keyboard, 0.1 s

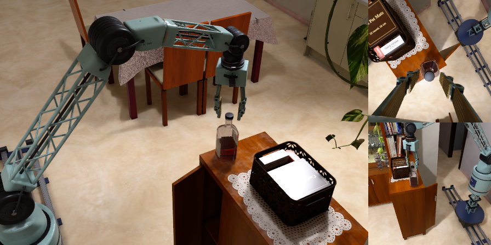R 191 1013 1307, 2 100 1, -97 2 23, 72. Camera 2344, 0 63 77, 100 0 0

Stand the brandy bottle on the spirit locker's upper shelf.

> a1 q7 l2
